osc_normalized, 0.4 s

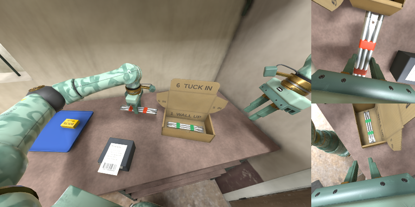R 485 -249 1092, -4 34 -94, 100 9 -1, 30. L 500 221 971, 4 -1 -100, -100 -8 -3, 38. Base. Head 15 43. Camera 146 22 1379, 70 20 -68, 27 -96 0

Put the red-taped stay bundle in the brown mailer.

[0.000, 0.000, 0.000, 0.000, 0.000, 0.000, 0.46, 0.066, -0.542, -0.010, 0.006, 0.005, 0.001, 0.42, 0.000, 0.000, 0.000, 0.000, 0.000]
